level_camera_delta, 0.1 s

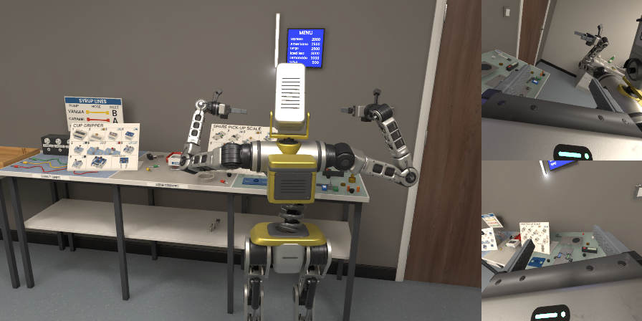R 524 271 1716, -25 9 96, 97 2 25, 110. L 20 301 1815, 99 10 -1, 0 -16 -99, 110. Base. Camera 1591, 0 29 96, 100 -1 0

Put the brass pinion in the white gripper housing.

R501501502500500500500 L501501503500500500500 B530499460
